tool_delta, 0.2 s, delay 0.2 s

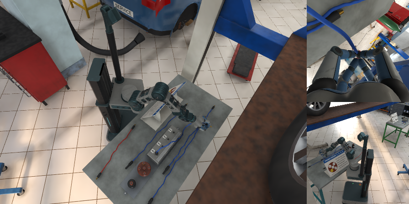R 491 1239 536, 84 53 -10, 52 -84 -14, 11, tips 0 -20 155, 20 0 155, 0 10 150, -7 0 149. Base. Camera 1363, 4 86 52, 100 -4 0

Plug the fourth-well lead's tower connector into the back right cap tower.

R447503434495489550489t500522487i466500475m500478483r520500484 B500500500
